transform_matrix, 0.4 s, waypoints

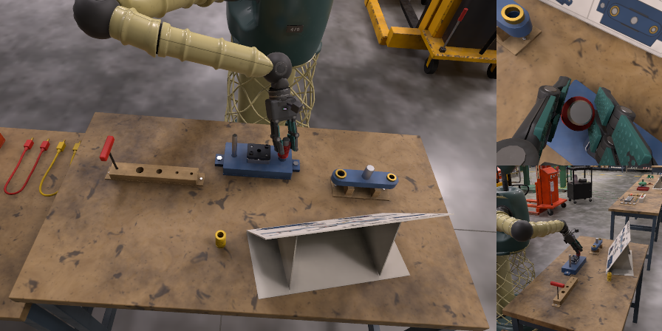R 637 -103 970, 55 13 -83, 20 -98 -2, 33. Camera 1292 -349 1744, -60 12 -79, 13 99 6
matrix: 0.811 0.202 0.548 0.637 0.159 -0.979 0.126 -0.103 0.563 -0.015 -0.827 0.970; gripper: 0.033

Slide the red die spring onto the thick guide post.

matrix: 0.811 0.202 0.549 0.636 0.159 -0.979 0.126 -0.103 0.563 -0.015 -0.826 0.946; gripper: 0.000
